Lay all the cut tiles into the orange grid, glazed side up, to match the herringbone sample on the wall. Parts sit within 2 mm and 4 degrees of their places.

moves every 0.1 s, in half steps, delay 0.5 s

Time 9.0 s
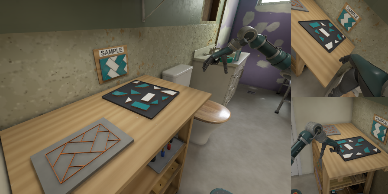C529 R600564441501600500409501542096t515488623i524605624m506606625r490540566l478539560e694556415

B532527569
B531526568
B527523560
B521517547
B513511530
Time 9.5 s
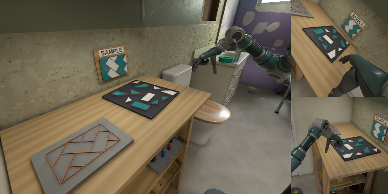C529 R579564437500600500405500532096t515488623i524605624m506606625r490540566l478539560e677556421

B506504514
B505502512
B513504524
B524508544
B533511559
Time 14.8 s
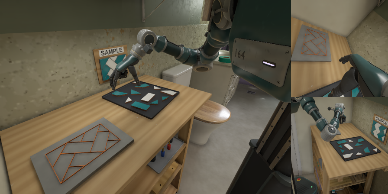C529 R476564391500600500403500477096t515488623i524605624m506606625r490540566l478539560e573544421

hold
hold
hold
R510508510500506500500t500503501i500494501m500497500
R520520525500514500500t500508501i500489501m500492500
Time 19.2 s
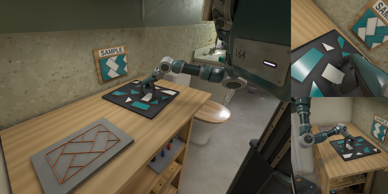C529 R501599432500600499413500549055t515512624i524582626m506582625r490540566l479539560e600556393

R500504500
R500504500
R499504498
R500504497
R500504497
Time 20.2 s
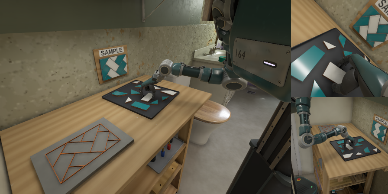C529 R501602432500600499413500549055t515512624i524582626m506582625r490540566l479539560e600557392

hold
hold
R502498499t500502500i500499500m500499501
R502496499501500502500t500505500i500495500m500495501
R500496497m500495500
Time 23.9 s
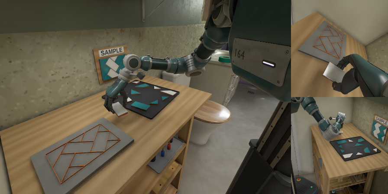C529 R465589380503600504420505440044t515517624i523576626m506576625r490542556l478542551e561550417

R457498435502460499500
R459498434501460502500
R460498435501460502500
R460498435501460502500
R458498437501460502500
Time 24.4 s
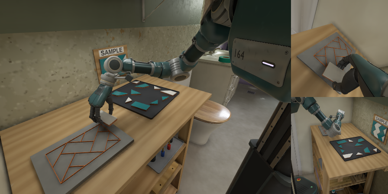C529 R453589364501600506448506415044t515517624i523576626m506576625r490542556l478542551e540553411

R463502440501464502500
R469508449501468502500
R478516462500476500500
R486518473500484500500
R494512485
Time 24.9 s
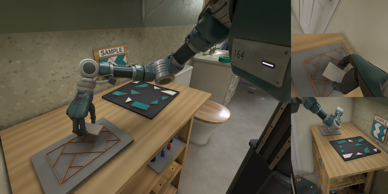C529 R442589347498600508482507402044t515517624i523576626m506576625r490542556l478542551e520552399

hold
R502498499
hold
hold
hold
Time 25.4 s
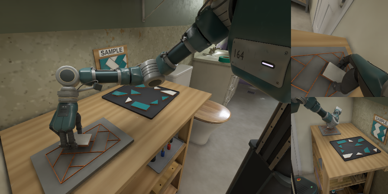C529 R435593337497600508505508400044t515517624i523576626m506576625r490542556l478542551e507549388

R503498498
R505498497500498500500
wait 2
R502498499
hold
R502500499
R502504496496500498500
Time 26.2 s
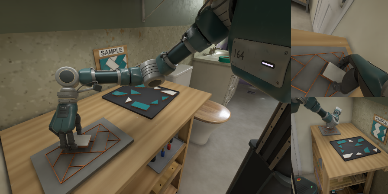C529 R435593337496600508505508400044t515517624i523576626m506576625r490542556l478542551e507550387

R504508492495502496500
R503508490495502493500
R504508492495500493500
R503508493494500495500
R503508493
R502510496
R503510498
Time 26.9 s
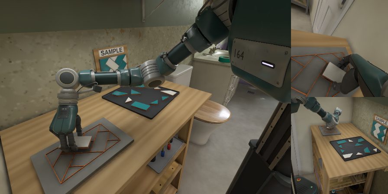C529 R435594336498600505505505400044t515517624i523576626m506576625r490542556l478542551e507550387

R502510499
R502506499
R502504499
hold
R502504499
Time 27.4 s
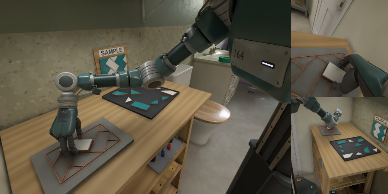C529 R435597335502600502505502400044t515517624i523576626m506576625r490542556l478542551e506550385

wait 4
R502500499
R503500500499498498500
R503504500498498497500
R503506500498498497500
Rt501512498m500496500r499501500
R503506500
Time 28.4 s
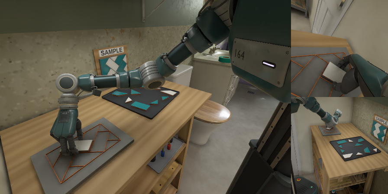C529 R435598335502600502505502400044t515516624i523576626m506576625r490542556l478542551e506550384

hold
hold
hold
hold
hold
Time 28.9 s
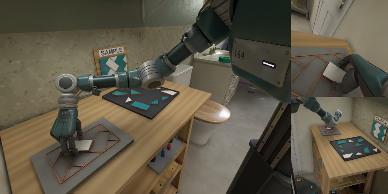C529 R435598335503600500506500400044t515517624i523576626m506576625r490543556l478542551e505550384

hold
R503502500
hold
R503504500502498499500
hold
R503506500
Rt499511498
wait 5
R503502500
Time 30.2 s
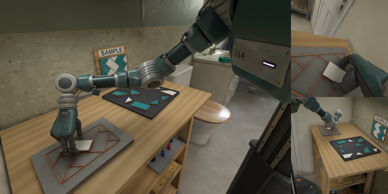C529 R435598335504600500507500400044t515517624i523576626m506576625r489543556l478542551e505550384

R503500500
R503498500
R503494500
hold
R502496499500500500500
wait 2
R503496498507500503500
R505492497517504510500
R504492495518506512500
R504494495510504508500
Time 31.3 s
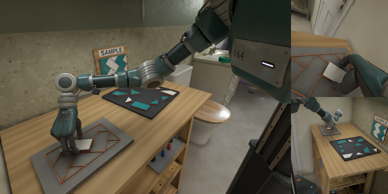C529 R435598336504600500507500400044t514517624i523576626m506577626r489543556l478542551e505550384

R503500498
R502504499502500499500
R503504498
R505500494
R507500495496500498500
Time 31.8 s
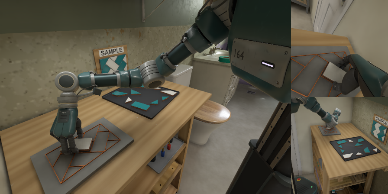C529 R435597336498600509504509401044t514517624i523576626m506577626r489543556l478542551e506550386

R503502500485500493500
R501502502484500491500t502511499i500494498m500494498
hold
hold
hold
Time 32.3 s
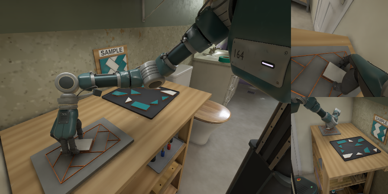C529 R436597335499599510504510401044t514517624i523576626m506577626r489543556l478542551e507550385

hold
hold
R503496500
R502494499505498504500
R502492496515496514500
R501494494519496516500
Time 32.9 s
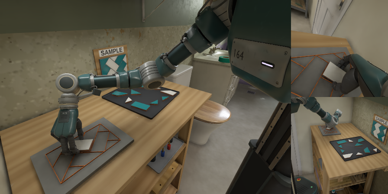C529 R436598335503600502504502400044t515516624i524576625m506576625r489543556l478542551e506551385

R502498496
R503500498
R505502497
R505502497496500498500
R502502499488500494500
R501502502484500491500
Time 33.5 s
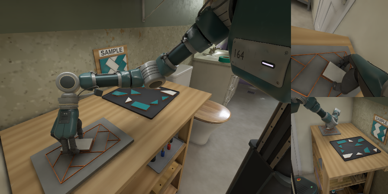C529 R435597335495599511506512401044t515516624i524576625m506576625r489543556l478542551e507551386

hold
R502500499
hold
hold
hold
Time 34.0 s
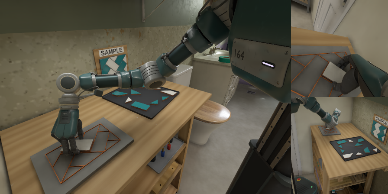C529 R436598335498600506506506400044t515516624i524576625m506576625r489543556l478542551e507551386

R499498498
R500500500498500501500
R500500500496500501500
R501500502493500500500
R501498502493500500500
R503500500494500499500
hold
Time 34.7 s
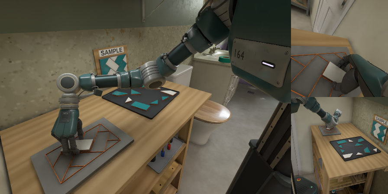C529 R435598335499600504506504400044t515516624i524576625m506576625r489543556l478542551e507551385

hold
Rt500509499i500496500m499497500
R502500499t500503500i500499500m500499500
Rt500499500i500501500m500501500
R502498499t500498500i500501500
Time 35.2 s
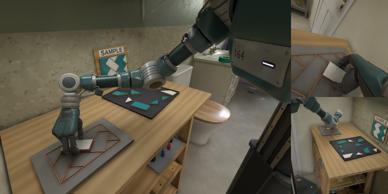C529 R435598336500600498506498400044t515516624i524576625m506576625r489543556l478542551e507551386

Rt500497500i500501500m500501500
R502496499t500497500i500502500m500502500
R502490499t500497500i500503500m500503500
R503482498i500502500r500499501l500500501
R503472498r500498503l500499504
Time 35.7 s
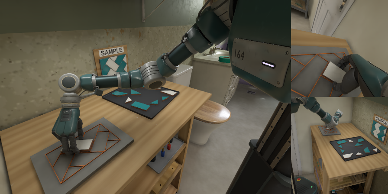C529 R435598336500600498506498400046t515516624i524577625m506578626r489543556l478542551e507551385

R504466502i500501500r501497504l501497504
R511470516500504500500r500498506l501499504
R524478534500506500500r500500504
R539486556500510500500r500500503l500500502
R549488573500514500500r500500502l500500502
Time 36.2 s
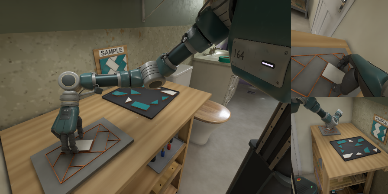C529 R435596336500600498506498400053t515512624i524580625m506581626r490543557l478542551e507551386

R557494585500518500500r500500502
R559496588500518500500t500501500r500500502l500500502
R560498590502518499500r500500502
R558498589502518499500
R559500591502518499500l501500501
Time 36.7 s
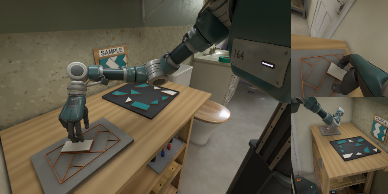C529 R441590345499600498501498400054t515512624i524581625m506581626r490541563l478540556e512551393

R559500591502518499500
R560498590500518500500
R560498590500518500500l500499501
R560498590502518499500
R558498589502516499500
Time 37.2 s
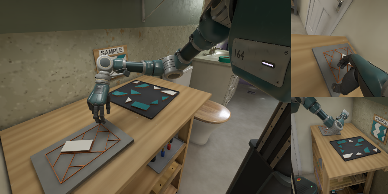C529 R455589369499600499484498401053t515512624i524581625m506581626r490540566l478540559e533550411

R558498589502516499500
R559500591503518500500
R560500590503518500500
R560498590500518500500
R560498590500518500500
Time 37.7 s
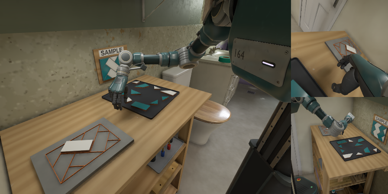C529 R471589393500600499468499405053t515513624i524581625m506581626r490540566l478539560e554541424

R560500590502518499500
R559500588502518499500
R559498588502518499500
R560498590500518497500
R560498590500518497500
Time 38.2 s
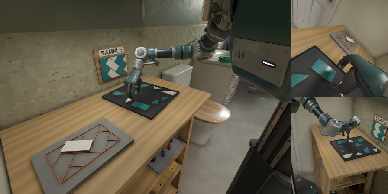C529 R486589417499600499453499412053t515513624i524581625m506581626r490540566l478539560e573532429

R558500589502518499500
R558502586502516499500
R553506580502514499500
R545510568502514499500
R534516552502512499500
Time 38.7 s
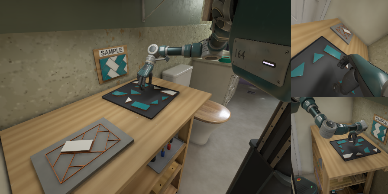C529 R501589441499600499440499420053t515513624i524581625m506581626r490540566l478539560e584531427

R522520536502508499500
R511514516
hold
R500500497
hold
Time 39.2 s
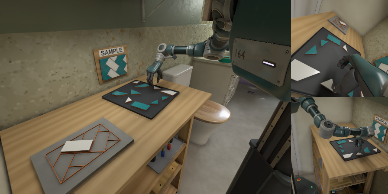C529 R514591462500600500429500430053t515513624i524581625m506581626r490540566l478539560e587531426

R500500497t500503500i500497500m500497500
R500508497t500505500i500495500m500495500
R502518496t500505500m500495500
R503522498t500505500i500495500m500495500
R503522498t500504500i500496500m500495500e490502502
R502522496t500504500i500496500
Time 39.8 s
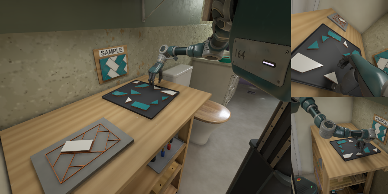C529 R516593466500600500427500431053t515513624i524581625m506581626r490540566l478539560e586531426

R500522497t500501500i500500501m500499500
R500516497t500504499i499498500m500498499r500500499l501500499
R500510497t500501500i500498500m500499500r500500501l501500500
Rt500503500m500498500r500500499
Rt500506499i500497499m500496499r500500498l500501498
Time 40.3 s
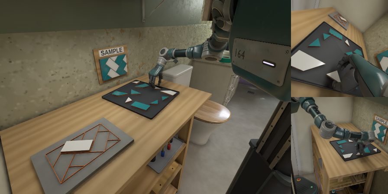C529 R517598466500600500427500431039t515519624i524574625m506573626r490540566l478539560e585532426

Rt500501500i500500501m500501500r499500500l500501500
Rt500499500i500501500m500501500r500500501
Rt500500501i500499501m500498501l500500501
R502500499t500503501i500494500m500496501
Rt500504500i500495500m500495500
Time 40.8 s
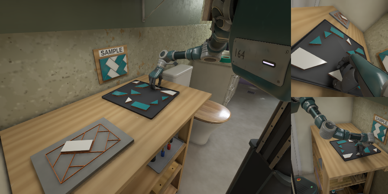C529 R517602465500600500427500431033t515523624i524571625m506571625r490540566l479539560e584533426

R500500497t500505500i500493500m500494500
Rt500501500i500494500m500494500
Rt500502499i500498499m500499499
Rt501508498i499498498m500498498r500500499l500500499
Rt501513497i499497499m500498498r500500497l500500497
R500498497t501513497i499495499m500496498l501500497
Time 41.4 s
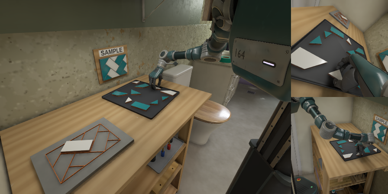C529 R517602466500600500427500431026t515526625i524567626m506567626r490540566l479539560e584533426

R500490497m500495498r500500497
R500484497i499493498m500494498r500500497l501501498
R500474497l501500498
R498468494r500500497l500500498
R488460479r500500497l500500498
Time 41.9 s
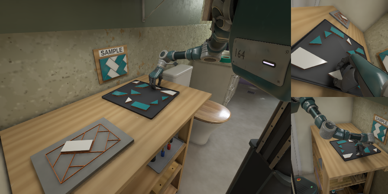C529 R517602466500600500427500431023t515527624i524565625m506565625r490540565l478539558e584533426

R477458460
R462462436502498499500r500501497l500501498
R451472420500498497500e509496499
R443484408500498497500
R440494403502498499500r500501499l500501499
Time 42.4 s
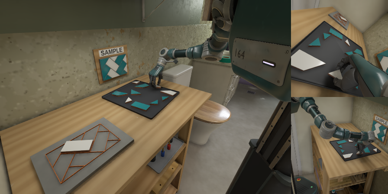C529 R517598465500600500427500431022t515528624i524565626m506565625r490540561l479540555e585532426

R437498400502498499500
R437498400502498499500
R438498402502496499500r499501499
R438500402502496499500
R438500402502498499500
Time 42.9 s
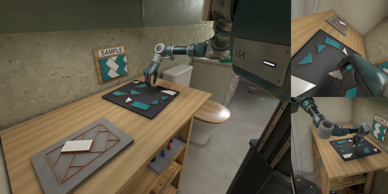C529 R507590449502600501428502431022t515528624i524565625m506565625r490541557l479541552e589531425

R438500402502498499500e447498515
R438500402502498499500e440500512
R438498402502498499500e435512504
R440498400502498499500e431528492
R440500400502498499500e426542481
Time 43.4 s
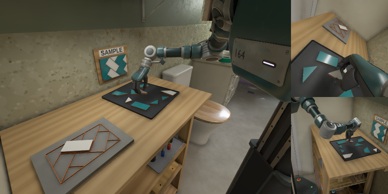C529 R491590424504600504430505429022t515528624i524565625m506565625r490542556l478542551e583533426

R440500400502498499500e423550471
R440500400502498499500e421552460
R440500400502498499500e420550451
R443502401502498499500e421548446
R447506410502498499500
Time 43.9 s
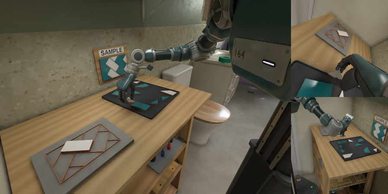C529 R475590399506600506432508428022t515528624i524565625m506565625r490542556l478542551e567535428

R456510423
R467516442
R479520459500498500500
R490514478
hold
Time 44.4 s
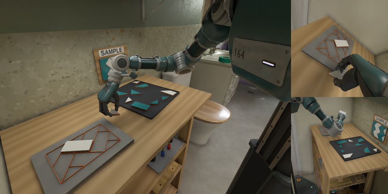C529 R459590373507599508433511426022t515528624i524565625m506565625r490542556l478542551e545548417

hold
hold
hold
R500500497
R499502498
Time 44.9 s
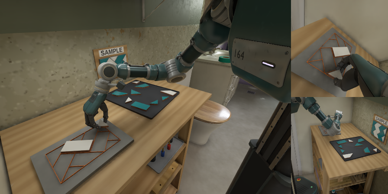C529 R450594360508599509434512426022t515528624i524565625m506565625r490542556l478542551e535554408

R499506498
R499508498500502500500
R500510497
R502512496
R503510498
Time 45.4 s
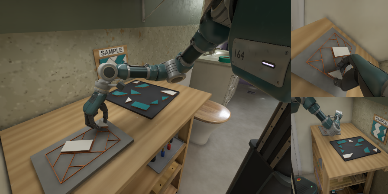C529 R450594360508599508434512426022t515528624i524565625m506565625r490542556l478542551e535554408

R502508499
hold
R499502496
R498504494498500504500
R500504497488498511500
